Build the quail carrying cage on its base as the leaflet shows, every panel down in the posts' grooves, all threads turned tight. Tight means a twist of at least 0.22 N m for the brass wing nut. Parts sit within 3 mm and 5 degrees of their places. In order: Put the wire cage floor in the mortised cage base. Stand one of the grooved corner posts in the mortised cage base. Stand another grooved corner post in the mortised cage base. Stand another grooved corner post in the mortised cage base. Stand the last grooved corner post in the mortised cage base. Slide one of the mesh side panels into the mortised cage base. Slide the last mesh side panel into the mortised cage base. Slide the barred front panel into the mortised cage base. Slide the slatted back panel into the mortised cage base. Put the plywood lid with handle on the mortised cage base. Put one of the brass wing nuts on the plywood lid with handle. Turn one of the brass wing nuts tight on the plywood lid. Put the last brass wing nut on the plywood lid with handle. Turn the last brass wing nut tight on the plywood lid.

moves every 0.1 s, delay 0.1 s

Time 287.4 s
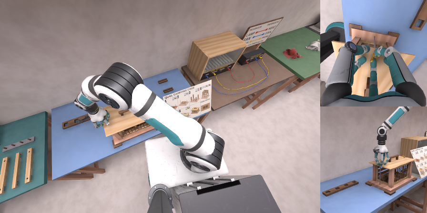C561 R404698332500600500542500591038t500472646i515494646m522530646r490513647l473491646e473568300

R499500500500551500500
R499500500500551500500
R499500501500551500500
R499500501500550501500
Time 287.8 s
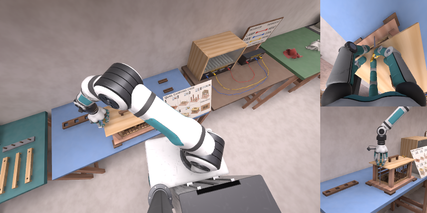C561 R403698332500600500590500544038t500472646i516494646m522530646r490513647l473491646e473568300

R500499501500534501500
R501495500500495500500
R502491499500463500500
R503489498500452500500
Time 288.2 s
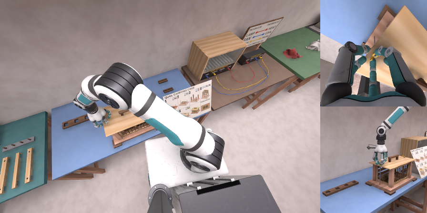C561 R403697332500600500600500507038t500472646i516495647m522530646r489512647l473491646e473568300

R503490499500450500500i497497500r503504500
R503494499500450500500r503509502
R504496499500450500500i498495500
R504498500500450500500r500503501
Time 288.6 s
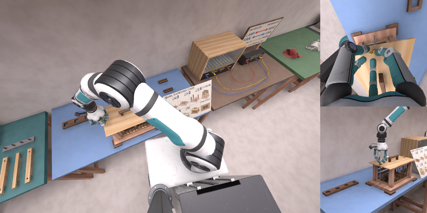C561 R404693332500600500560500580037t500472646i515495647m522530646r491512646l473491646e475566299

R503499500500450500500
R503500501500450500500
R503501501500450500500
R502501501500450500500
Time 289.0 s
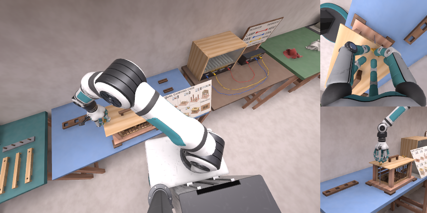C561 R405692332500600500487500599038t500472646i515495646m522530646r491513646l473491646e476565299

R502500501500450500500
R502500502500450500500
R501501502500450500500
R501501501500450500500
